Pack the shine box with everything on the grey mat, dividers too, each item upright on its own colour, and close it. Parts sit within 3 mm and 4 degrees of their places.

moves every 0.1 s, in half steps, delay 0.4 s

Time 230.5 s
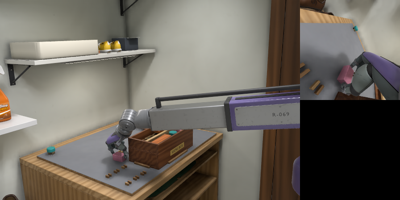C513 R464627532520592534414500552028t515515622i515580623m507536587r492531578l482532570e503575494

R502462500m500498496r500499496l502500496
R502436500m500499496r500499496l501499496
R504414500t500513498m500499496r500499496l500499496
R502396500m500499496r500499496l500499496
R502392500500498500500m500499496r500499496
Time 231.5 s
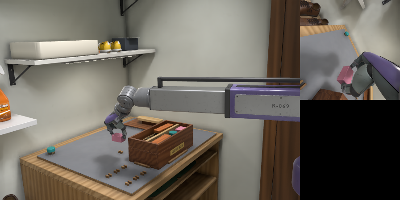C513 R464600532519592534413500550023t515516622i516576623m507532575r492528568l484530559e504552495

R528478501500462500500
R532484501500462500500m500501499r500500497
R532488501500462500500
R532492501498462500500
R532494501498462500500
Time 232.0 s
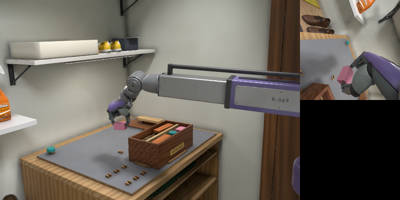C513 R468590532509592538403500523023t515516622i516576623m507532571r492528565l483531557e514544499

R532496501500462500500
R530498501500462500500
R530500503500464500500
R530500501498462500500
R532502503498462502500
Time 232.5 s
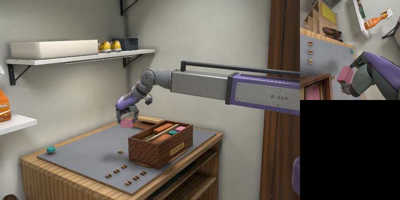C513 R475589532496592539401500489024t515516622i516576623m507533570r492528564l483531556e526543506

R530502503500462500500
R532506503500462500500
R530506501500462500500
R532510503498464500500
R530512503498464500500
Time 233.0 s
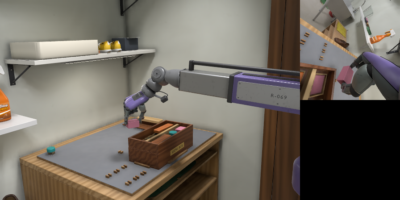C513 R482589532483592535410500457024t515516622i516576623m507533570r492528564l483531556e534544515

R530516503500462500500t502513498
R528518503500462500500
R522518503500470498500
R514516501500478498500
R506510500
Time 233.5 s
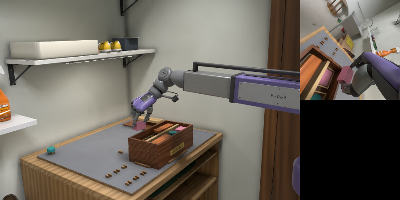C513 R488593532472592527429499429024t515516622i516576623m507533570r492528564l483531556e539546525

R504504500500496500500
hold
hold
hold
R502516500
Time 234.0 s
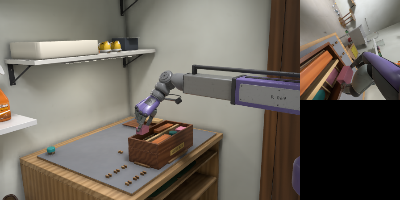C513 R491597533468592522442500418024t516515622i516576623m507533570r492528564l483531556e539550529

R502534500
R502538500
R502532500
R502528498
R502524498
R502520498
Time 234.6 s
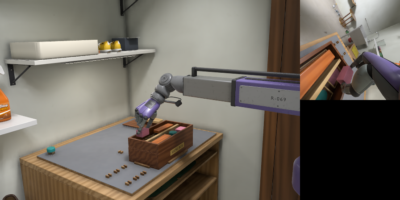C513 R491601533468592522442500418024t516515622i516576623m507533570r492528564l483531556e539554529

R502516500
R504508500
hold
hold
R502498500
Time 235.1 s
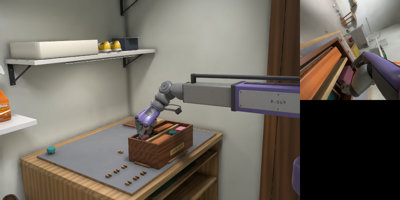C513 R491609532468592522442500418024t516515622i516576623m507533570r492528564l483531556e539560529

hold
Rt500507499i500494500r500500499
Rt499500500i500501500r500500499l500500499
Rt500499500r499500500l499500500
Rr499500500l500500501
Rt500499500i501500500r500500501l500500501
R504498502i500501500r501500500
Rt500495500i500504500m500500501r501500500l501500501
R504498502t500494499i499507499m500501508r500501506l501500505
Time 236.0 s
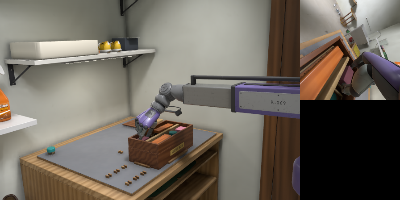C513 R491610532468592523442500418027t515514622i516578623m507533570r492528564l482531556e539560529

Rt500496500i500505500m500502509r499501506l500501509
Rt499500500i500502500m500502509l499500507
Rt499503500i499501500m500503508r499502506
Rt500503500i499500500m499502507r499502505l500500505
Rt500503500m499501506
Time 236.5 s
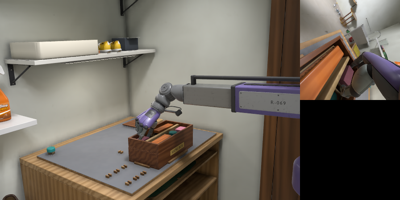C513 R491610533468592523442500418035t515508622i516583623m507533576r492529569l483531561e539561530

R502488500m500501502r500501504l500502506
R502472500m500500502r500500502l500501502
R498454500498504500500l500501502
R490440500498512498500m500500501l500501501
R474444501498522498500
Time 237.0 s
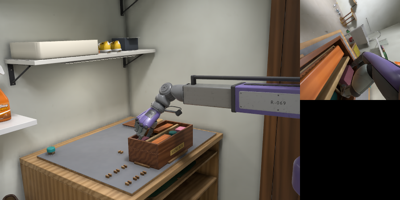C513 R491609533468592522442500418033t515512622i515583623m506536586r491531577l482531568e539560530

R456460504498532498500
R444480504496536496500l500500501
R442494504496536496500
R444500502496536498500
R446504502496536498500
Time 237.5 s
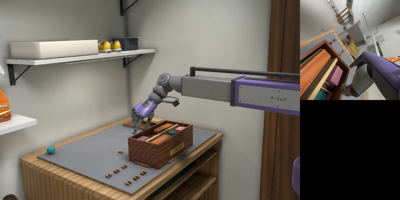C513 R486597533473593525431500427032t515512622i515583623m506536587r491531578l482533570e535550527

R450508504496536498500
R452510504496536498500
R452510504496538498500
R450510504496538498500
R452512504496536500500
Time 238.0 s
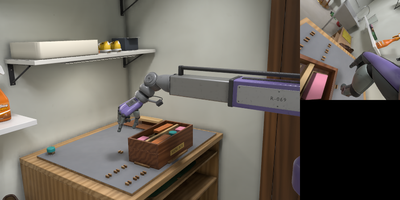C513 R471598534485595528412500453032t515512622i515583623m506536586r491531578l482532570e522550522

R452514504496536500500
R452516504494536500500
R450518504494536500500
R450522506494536500500
R448528504496538500500
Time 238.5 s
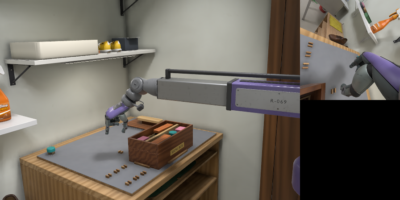C513 R458602536496596526401500484032t515512622i515583623m506536587r491531578l482532570e509552518

R454530504496534502500
R464530503496528502500
R480522503498518502500
R494510500
hold
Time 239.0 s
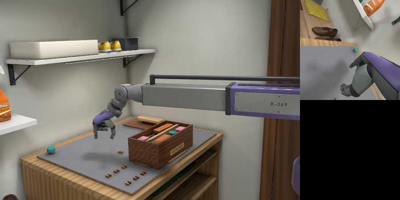C513 R445609537504598521401500516032t515512622i515583623m506536587r491531578l482532570e494558514

hold
hold
hold
hold
B502502500
